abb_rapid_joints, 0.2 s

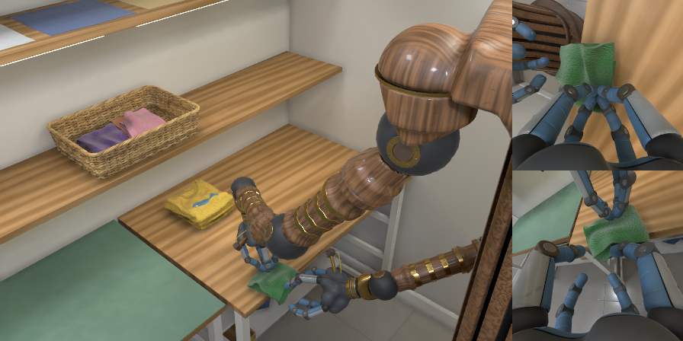R joints -24 -20 -20 86 -81 -22 -110, 452 83 33, 82 33 -46, -32 -40 -86, 68, tips 0 -44 179, 43 0 179, 0 44 179, -44 0 179. L joints 9 33 -51 53 35 -92 -89, 606 58 33, -31 -1 -95, 47 87 -16, 7, tips 0 13 179, 13 0 179, 0 -14 179, -11 0 178. Torso joints 580. Base. Camera -221 910 1196, 59 -59 -55, -72 -70 -3
T_ROB_R: MoveAbsJ [-24.2,-20.0,-19.9,85.6,-81.2,-21.9,-110.4], vmax, fine, tool0;
T_ROB_R: g_MoveTo 68.2;
T_ROB_R: Set_thumb [0.0,-44.1,179.3];
T_ROB_R: Set_index [43.3,0.2,179.1];
T_ROB_R: Set_middle [0.4,43.7,178.6];
T_ROB_R: Set_ring [-43.5,0.1,178.8];
T_ROB_L: MoveAbsJ [8.6,32.8,-51.1,53.2,35.2,-91.8,-89.2], vmax, fine, tool0;
T_ROB_L: g_MoveTo 7.1;
T_ROB_L: Set_thumb [0.0,12.8,179.0];
T_ROB_L: Set_index [12.8,-0.4,178.9];
T_ROB_L: Set_middle [0.5,-13.9,178.8];
T_ROB_L: Set_ring [-11.1,-0.4,178.3];
Set_torso [580.2];
Set_base [0.0,0.0,0.0];

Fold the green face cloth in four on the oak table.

T_ROB_R: MoveAbsJ [-23.7,-19.9,-20.3,85.2,-81.9,-22.3,-105.8], vmax, fine, tool0;
T_ROB_R: g_MoveTo 70.1;
T_ROB_R: Set_thumb [0.0,-45.2,179.3];
T_ROB_R: Set_index [44.6,0.2,179.1];
T_ROB_R: Set_middle [0.4,44.9,178.6];
T_ROB_R: Set_ring [-44.9,0.1,178.8];
T_ROB_L: MoveAbsJ [8.4,33.0,-51.0,52.6,35.4,-91.5,-89.4], vmax, fine, tool0;
T_ROB_L: g_MoveTo 4.9;
T_ROB_L: Set_thumb [0.0,13.2,179.2];
T_ROB_L: Set_index [12.6,-0.4,178.8];
T_ROB_L: Set_middle [0.3,-12.6,178.0];
T_ROB_L: Set_ring [-11.3,0.0,178.6];
Set_base [0.1,0.0,0.0];
